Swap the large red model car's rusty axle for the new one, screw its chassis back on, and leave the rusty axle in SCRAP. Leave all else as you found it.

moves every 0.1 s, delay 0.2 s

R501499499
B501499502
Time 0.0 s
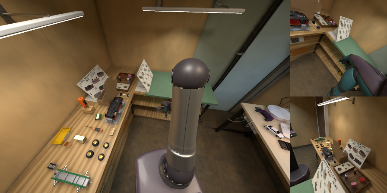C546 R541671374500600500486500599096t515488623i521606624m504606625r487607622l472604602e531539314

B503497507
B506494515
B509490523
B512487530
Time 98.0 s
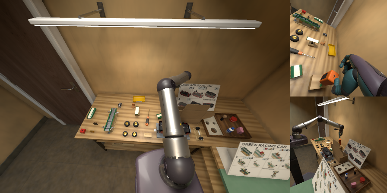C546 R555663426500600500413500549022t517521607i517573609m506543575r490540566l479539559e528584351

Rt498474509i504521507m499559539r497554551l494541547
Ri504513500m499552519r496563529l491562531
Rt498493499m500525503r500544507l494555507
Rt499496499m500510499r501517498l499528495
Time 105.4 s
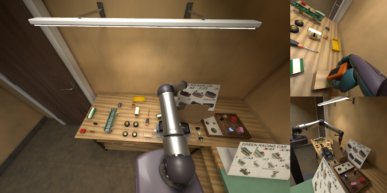C546 R555687426500600500413500549036t516520624i521572625m504571625r487570622l472589609e530597355

hold
Rl500501500
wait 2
R500484499
R500468499
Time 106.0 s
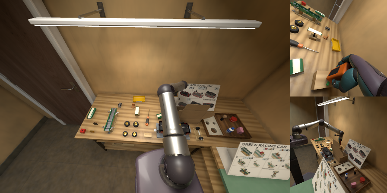C546 R555687426500600500413500549036t516520624i521572625m504571625r487569622l472588610e530597355

R500451499
R499445497
R497451489500499500500
R494462478
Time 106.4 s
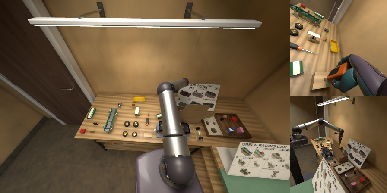C546 R555677426500600500413500549036t516520624i521572625m504570625r488569622l472588610e529593354

R490473462500498500500
R487479450
R484483441500498500500t500533490m501491497r500494498
R483486438500497500500
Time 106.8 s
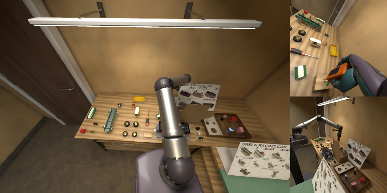C546 R553665418500600500412500548036t516520624i521572625m504570625r488569622l472588610e524582350

R483489437
R484491437499497500500e475470473
R484492436
R484492436499497500500
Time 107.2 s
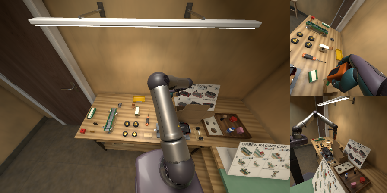C546 R547660398500600501411499546036t516520624i521572625m504571625r487569622l472588610e515568341

R483493436
R483495437499497500500
R484498438
R485500441500497500500
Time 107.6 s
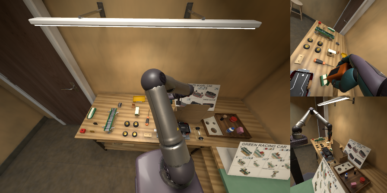C546 R541658377500600500410500544036t516520624i521572625m504571625r487569622l472588610e508558331

R488501451e492485478
R491501463e493490484
R495501479499499500500e495496492
R498500490
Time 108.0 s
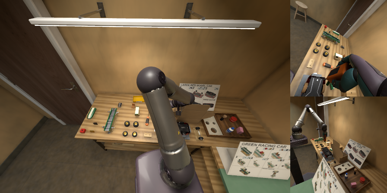C546 R536658359500600501409499541036t516520624i521572625m504571625r487569622l472588610e505550322

hold
hold
hold
hold
hold
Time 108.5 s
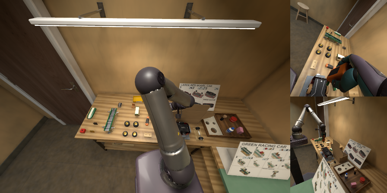C546 R535659355500600500409500540036t516520624i521572625m504571625r487569622l472588610e503549319

hold
hold
R502499499
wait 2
Rt499533489r501495499
hold
R501498499
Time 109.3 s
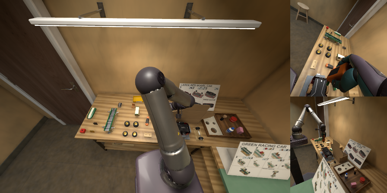C546 R535659355500600500409500540036t516520624i521572625m504571625r487569622l472588610e504549320

hold
R501499499
R503501499
R503503498
R503505498
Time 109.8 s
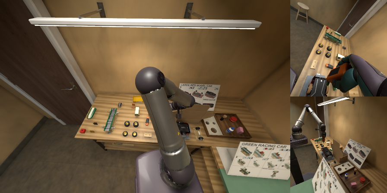C546 R535659355500600500409500540036t515520624i521572625m504571625r487569622l472588610e504549320

R502507498
R501508499
R501507499
hold
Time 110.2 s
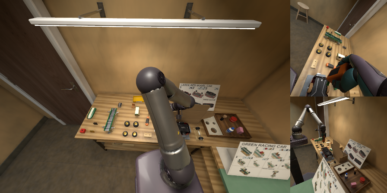C546 R536661355500600500409500541036t515520624i521572625m504571625r487569622l472588610e504550321

hold
hold
R500500499
R500501499500499500500t501533489m500490496r501493498
R501501499500493500500
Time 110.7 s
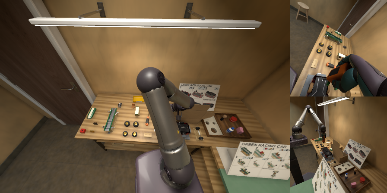C546 R536663355500600500409500541036t515520624i521572625m504571625r487569622l472588610e504552323

R501500499500485500500
R501500499500479500500
R501500499500476500500
R501500499500476500500
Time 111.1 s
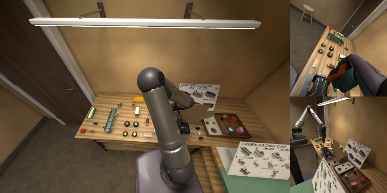C546 R536663355500600500405500531036t515520624i521571625m504571625r488569622l472588610e505552324

R501500499500476500500
R501500499500476500500
R500500499500478500500
R500500499500484500500
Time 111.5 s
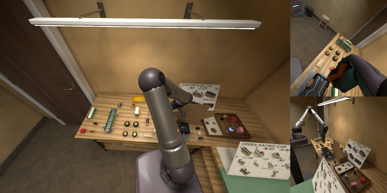C546 R536663355500600500400500504036t515520624i521571625m504571625r488569622l472588610e506554327

hold
hold
hold
hold
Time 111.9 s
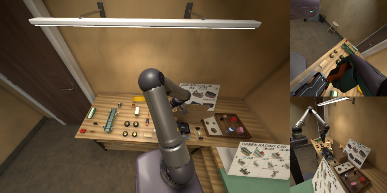C546 R536663355500600500401500486036t515520624i521571625m504571625r488569622l472588610e505556328

R501502499
R500505499t502533489
R500508499
R499509499
hold
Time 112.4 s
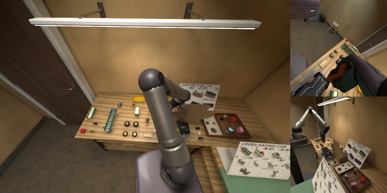C546 R536663355500600500401500486036t515520624i521571625m504570625r488569622l472588610e505556328

hold
Rt501533489m500492498r500496499
Rt495532490i501479495
Rt489530491r500499500
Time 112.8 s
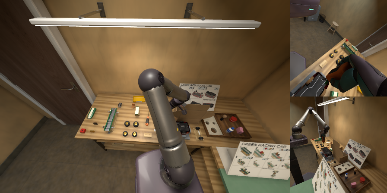C546 R535665356500600500401500487035t522521624i520573625m504569624r488565621l472588610e505556329

Rt483529491i503479495m501495499
Rt478528491
Rt476527491r500501500
Rt475522492i501481495m504490497
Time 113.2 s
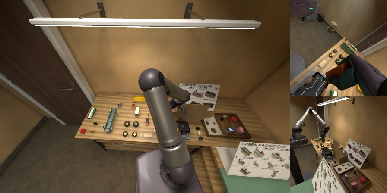C546 R535665356500600500401500489031t533525623i517576625m503566624r488563621l472588610e506556329

R500504498m506488496r500502501
hold
Ri499483495m507487495
hold
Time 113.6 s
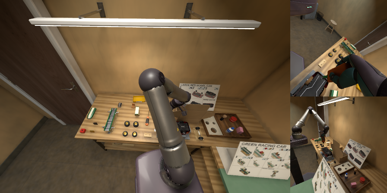C546 R536665356500600502400500491022t534533621i523570625m498572625r488563621l472588610e506556329

hold
Ri498482495m507485495r500502500
hold
R501501498498493500500
R502498498498491500500
R503496498498490500500r500501500
R502494499498489500500
R502494499t474521491i499479494m507482493r500497499
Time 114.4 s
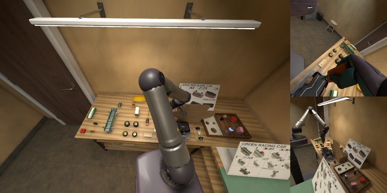C546 R536665355500600501401500489023t534533621i522571625m499572626r488564621l472588610e506556329

Rt474522491i499478494m507481493
hold
Rt479526489i498481495m505477492r500499500
R500499499t491532488i498492498m501478492
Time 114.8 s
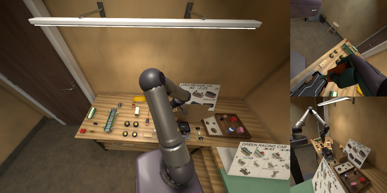C546 R536664355499600501401499484026t528530623i523569625m501574626r487563620l472588610e506556328

Ri499497499r501492498
Rt502534489m500479493r501491497
R501499499500499500500
Rt506534489i499498499m500479492r501491497
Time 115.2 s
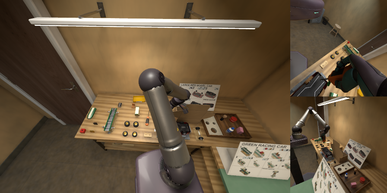C546 R536663355500600500402500480028t505522623i522558624m505574627r487571622l472588610e506556329

R501497499
R500491500t507534489r501492498
R500485500e496495492
R500481500t507534489i499496499m501478492e496492490
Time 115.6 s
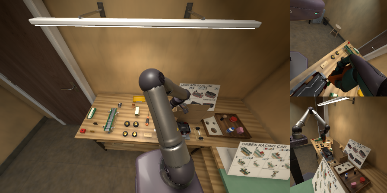C546 R536663355500600499402500479029t507523624i522560624m505574627r487571622l472588610e506556329

R501478502501501500500
R503476509502502500500
R507477520502504500500t505533488i498494498m500477491
R511481536503506501500
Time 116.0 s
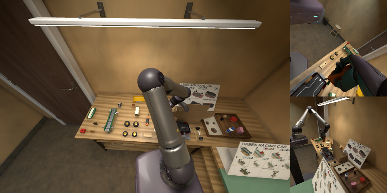C546 R536658355500600500402500479029t511523624i522561624m505574627r487570621l472588610e505554326

R515488549503507501500t505533488
R517497558503507501500
R518504560504507501500
R517510560504507501500
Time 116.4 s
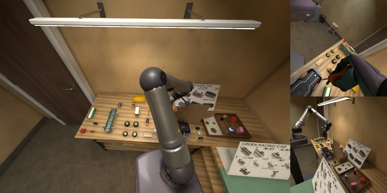C546 R539652366500600502401500485029t514524624i522562625m503574627r487569621l472588610e507554327

R517514558504508501500
R517517558504508501500
R517518558505508501500t502532489i499492497m502476490
R517519558505507501500
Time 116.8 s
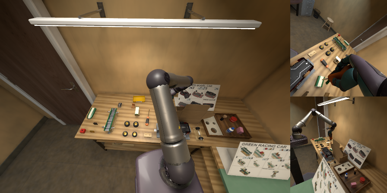C546 R545655386499600505400499493029t515524624i522563625m503574627r487568621l472588610e514563338

R516518558505507501500
R516518556505507500500
R514516551505507500500
R512513541504506500500
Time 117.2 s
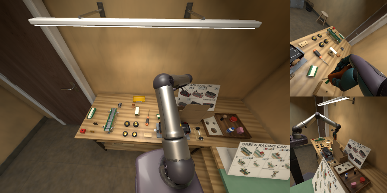C546 R550660403499600509400499501029t517524624i522563624m502573626r487567621l472588610e523575347

R508508529
R505504515
R502500506502501500500
hold
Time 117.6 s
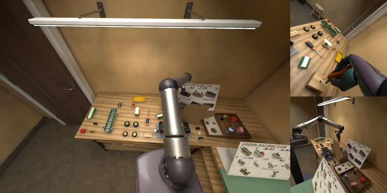C546 R554666421499599513400498508029t517524624i522563624m502573626r487567621l472588610e531585351

hold
hold
hold
hold
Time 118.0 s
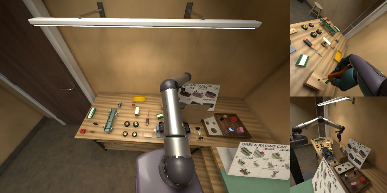C546 R555667423499599514400498509029t517524624i522563624m502573626r487567621l472588610e532586352

hold
hold
R499498498
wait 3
R500501500498500499500
R500505500496501498500
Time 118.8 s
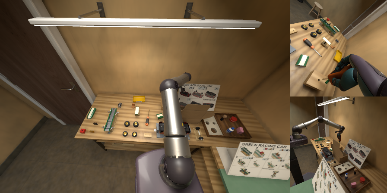C546 R555667423499599515400498509029t517524624i522563624m502573626r487567621l472588610e532586352

R500508501494501497500
R500510500494500497500
R500512500496500497500
R500513499
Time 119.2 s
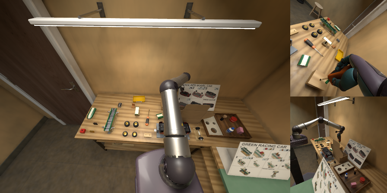C546 R555669423502600510401501510029t517524624i522563624m502573626r487567621l472588610e532588353

R500510499
R499504499
hold
hold
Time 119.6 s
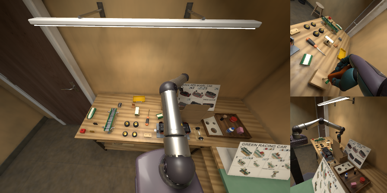C546 R555673423504600507401503510029t517524624i522563624m502573626r487567621l472588610e532592354

hold
R500507498
R500517498
R500525498
R500526499t499532489i498493498m503476490r501495499
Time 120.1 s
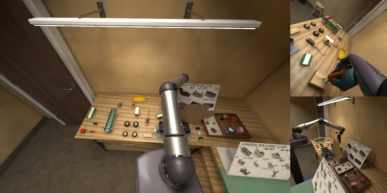C546 R555675423504600507401503510029t517524624i522563624m502573626r487567621l472588610e532592354

R501524499
R501522498
R500514498
R500507498
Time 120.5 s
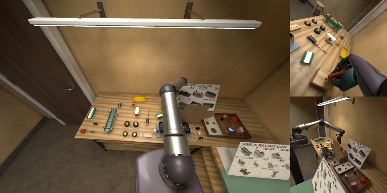C546 R555683423504600507401503510029t517524624i522563625m503573626r487567621l472588610e533597355

hold
hold
hold
R500499499t500517496i499496499m501488496r500497499
Rt501500500i500499500m500499500r500499500l500501500
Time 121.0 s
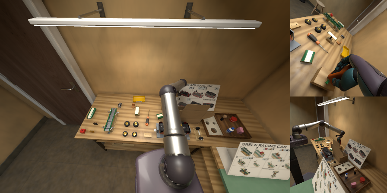C546 R555687423504600507401503510030t517524624i522563625m503574626r487567621l472588610e533599355

Rt500498500i500502500m500502500r500502500l500502499
Rt500496500i500505500m500504500r500505500l500504499
Rt499491499i500515500m501510499r500510500l500509496
Rt499486499i500522500m501512498r500517500l500511495
Rt499490500i499517501m501509499r500513500l500507497
Rt499495500i499508500m500502499l500502500
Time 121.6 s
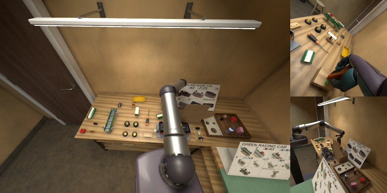C546 R555687423504600507401503510036t517520625i522566625m503577627r487570621l472591609e533599356

Ri499501500m500498500l500498501
Rl500494503
R500499499500502501500l500493503
R500500500499507501500l500494502
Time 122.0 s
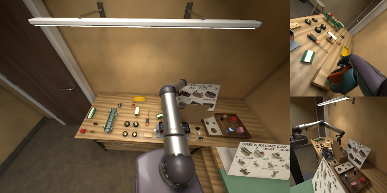C546 R555687423504600507401503510061t515509624i522584625m504586625r487585621l472598606e533599356

R500500501498511501500l500497501
R500500501498514501500
R500499502498515501500l500499500
R501499502498516502500
